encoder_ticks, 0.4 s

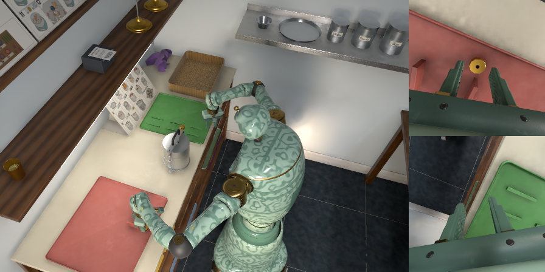R joints 85 56 -72 120 124 -120 -34, 446 -242 93, 0 1 -100, 68 74 1, 38. L joints 94 80 -94 106 114 -96 74, 443 444 41, -1 1 -100, -32 95 1, 42. Torso joints 241. Base. Camera -116 998 1556, 29 -59 -75, -88 -47 4
3013,2682,1225,3413,3464,685,1657,38,3121,2956,981,3255,3347,959,2894,42,241,0,0,2048

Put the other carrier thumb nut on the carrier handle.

3013,2682,1225,3413,3464,685,1657,38,3092,2948,973,3244,3313,1004,2876,42,241,0,0,2048
